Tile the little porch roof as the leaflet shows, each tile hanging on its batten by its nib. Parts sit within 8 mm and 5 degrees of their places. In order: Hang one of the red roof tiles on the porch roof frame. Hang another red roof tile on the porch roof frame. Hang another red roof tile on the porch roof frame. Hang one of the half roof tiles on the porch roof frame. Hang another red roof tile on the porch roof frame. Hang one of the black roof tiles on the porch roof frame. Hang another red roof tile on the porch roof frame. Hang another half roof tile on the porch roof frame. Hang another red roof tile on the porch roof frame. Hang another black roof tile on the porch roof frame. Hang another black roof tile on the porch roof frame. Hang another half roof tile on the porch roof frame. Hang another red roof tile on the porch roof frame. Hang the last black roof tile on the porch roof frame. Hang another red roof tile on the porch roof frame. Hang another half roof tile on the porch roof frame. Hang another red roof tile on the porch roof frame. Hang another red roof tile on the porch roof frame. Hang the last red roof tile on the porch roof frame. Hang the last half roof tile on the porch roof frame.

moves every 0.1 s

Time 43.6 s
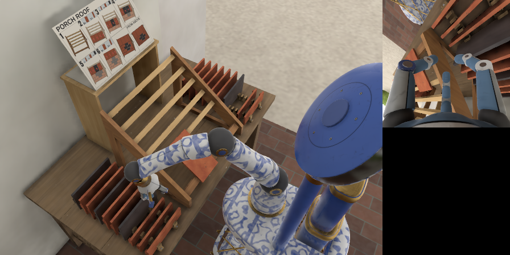C551 R459812416519596523405512529039t500473646i524514647m476514647e521720413

B504529500
B503521500
B502513500
hold
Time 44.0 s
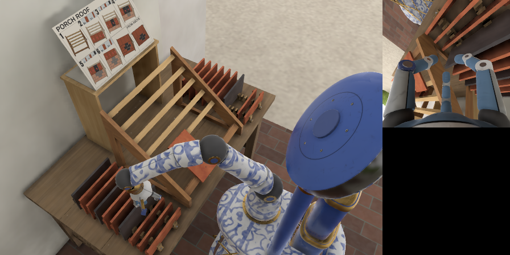C551 R452812409519596523405512529039t500473646i524514647m476514647e515720405

hold
hold
hold
R498500500
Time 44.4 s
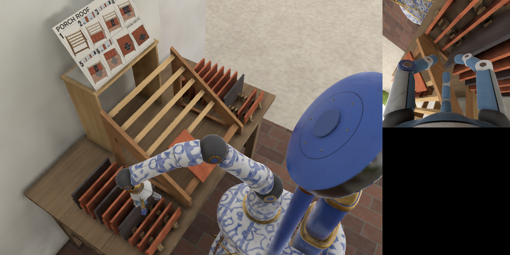C551 R453812409519596523405512529039t500473646i524514647m476514647e515720405

R490501500498503502500
R480502499496506505500
R468503499494508507500
R460505499492510509500
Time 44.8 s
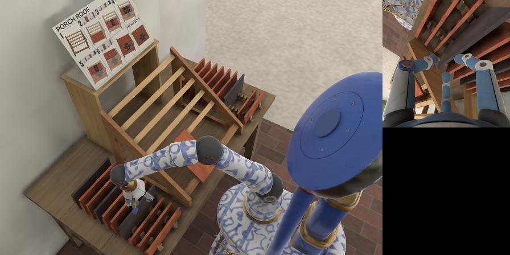C551 R442813408514598515407508537039t500473646i524514647m476514647e511724407

R456507499492512510500
R457508498492512510500
R464513498493510509500
R472518499494507508500
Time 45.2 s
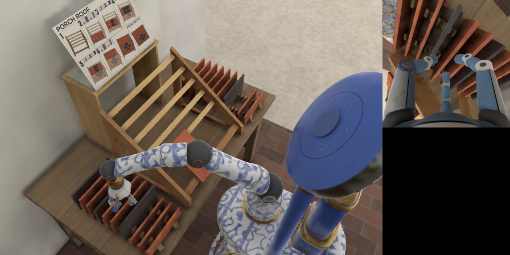C551 R427817407504600504413502549039t500473646i524514647m476514647e503733410

R483518499496504505500
R491515500498502503500
R496509500
hold
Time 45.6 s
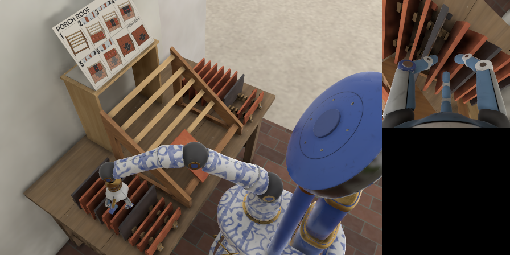C551 R422823407500600500415500553039t500473646i524514647m476514647e500738411

hold
hold
R500513502t500505500i495498500m505497500
R499525503
R499526502t500505500i495497500m505497500
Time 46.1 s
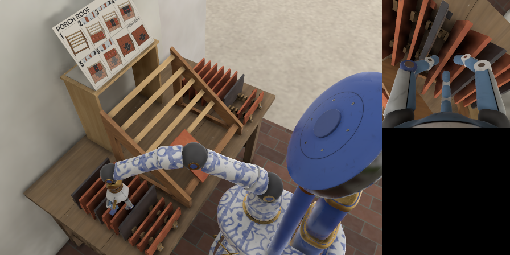C551 R422826407500600500415500553035t500475647i522513647m478513647e499739411

R500519501t500505500i495497500m505497500
R501511500t500505500i495497500m505497500
Rt500505500i495497500m505497500
Rt500505500i495497500m505497500
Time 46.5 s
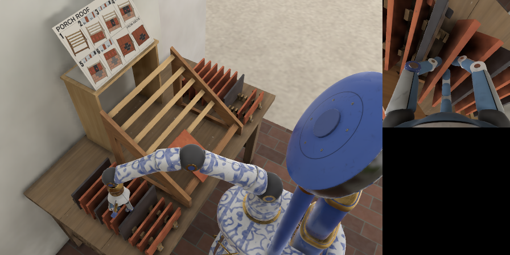C551 R422834408500600500415500553021t500481647i516510647m484509647e497742411

Rt500501500i495497500m505497500
R500500500t500499500i495497500m506497500
Ri494496499m501499499
Ri494496499
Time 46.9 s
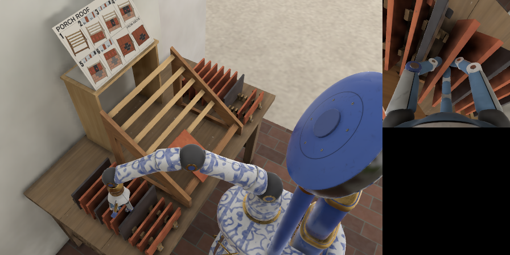C551 R422834408499600500415500553013t500482647i511507647m489507648e497741411

Ri494496499
Ri494496499
Rt500507497i492494495m508495496
Rt500519490i479487483m522487485
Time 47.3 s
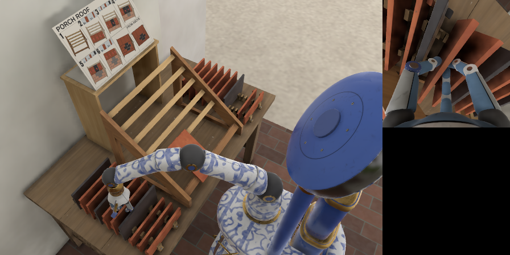C551 R422834408499600500415500553010t500481647i506505647m490506646e497741411

Rt500529482i469481469m532482473
Rt500531480i468480467m531481470
Ri469480467m530482471
hold
Rt500529481
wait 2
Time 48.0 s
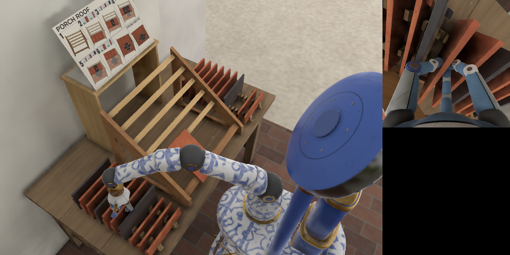C551 R421834407499600500415500553004t500484646i504505645m494505644e497742411

R501490501493501504500
R502483502487501509500
R502480503484500511500
R502482502484499510500
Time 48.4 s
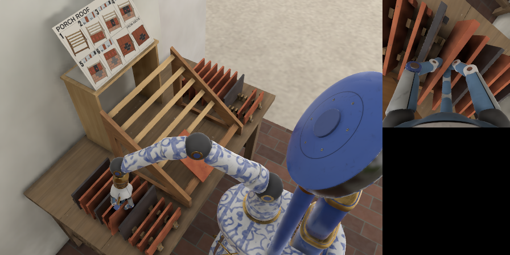C551 R422829408488598482415499553004t500484646i504505645m494505644e503735419

R501483503484500510500
R502480503484500510500
R502472502487500508500
R501463501490500506500
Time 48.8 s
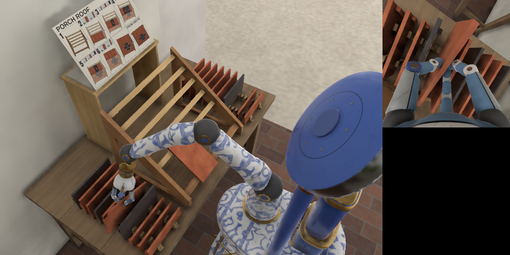C551 R422821408477591465415499553004t500484646i504505645m494505644e510730430

R501453501491500505500
R502447502492500504500
R502443502495500503500
R503443501
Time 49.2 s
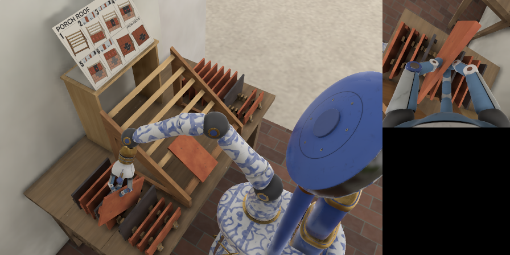C551 R422797408471585456415499553004t500484646i503505645m494505644e518723432

R510445501499500500500
R518450503
R533462507499502500500
R545476510499503500500
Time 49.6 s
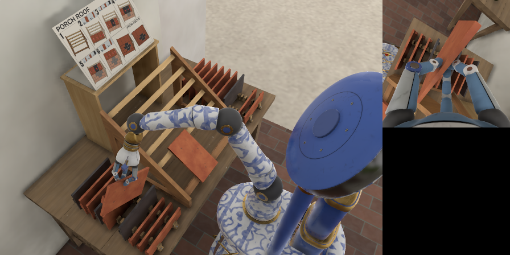C551 R432780410470584456417499555004t500484646i504505645m494505644e528714429

R552487513500504500500
R554494514500506499500
R554498516500508499500
R553499518500509499500
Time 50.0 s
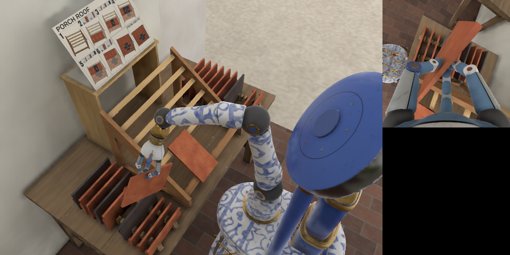C551 R454778417465584459422499563004t500484646i503505645m494505644e549704422

R552501520499510499500
R551503523499512499500
R550504525500514499500
R549505527500515499500
